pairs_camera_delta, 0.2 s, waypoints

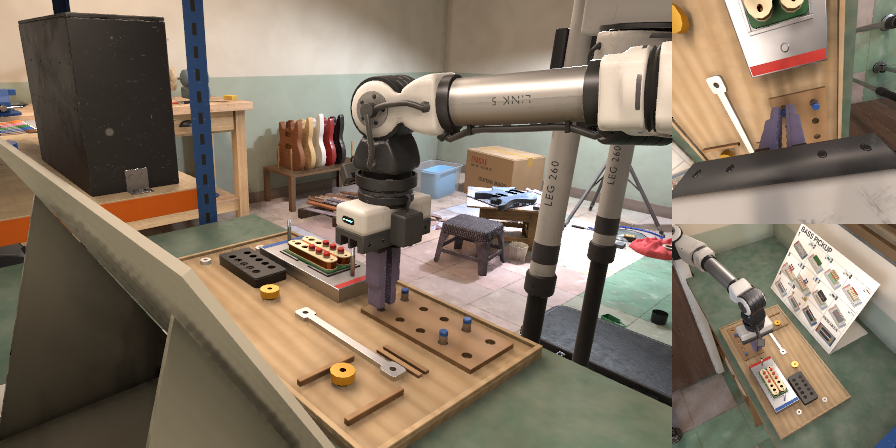R 56 86 620, -1 95 32, 77 -20 61, 8. Camera 316, 1 -95 -32

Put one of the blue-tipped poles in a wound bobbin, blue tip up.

position x=+0 y=-32 z=+0 rotation rx=-0.1 ry=+0.0 rz=+0.0 grip=-8
